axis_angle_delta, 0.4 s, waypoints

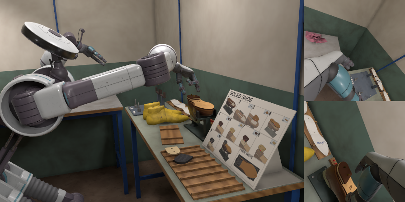R 832 168 226, 17 -47 -86, 94 33 1, 48, tips 21 11 153, 21 105 155, 9 54 93. L 358 663 395, 77 -28 -58, -12 -94 31, 119, tips 21 14 152, 30 -130 154, 6 -130 154. Base. Camera 383 -1265 531, 15 96 -23, 98 -17 -6

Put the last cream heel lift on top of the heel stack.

right position: -3.5 -5.9 -0.6; rotation: 0.00 0.02 1.00 25.3; gripper: 4.8; thumb: 0.0 0.0 0.0; index: 0.0 0.0 0.0; middle: 0.0 0.0 0.0
left position: 0.1 0.0 0.0; rotation: 0.73 0.68 0.03 0.1
base: 0.0 0.0 0.0
